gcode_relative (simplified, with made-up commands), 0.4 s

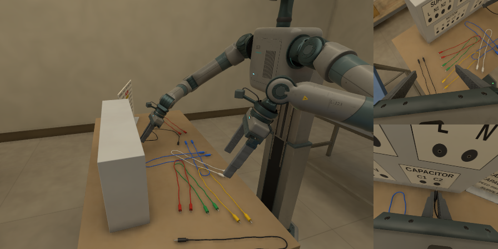R 709 -218 78, 58 -1 -82, 0 -100 1, 11. L 512 394 277, 38 -22 -90, -48 -87 0, 128. Base. Camera 826 901 646, -30 -87 -40, -95 32 1

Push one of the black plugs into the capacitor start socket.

T1 G91 G1 X7.8 Y0.3 Z-1.0 A0.0 B0.0 C0.0 S0.3
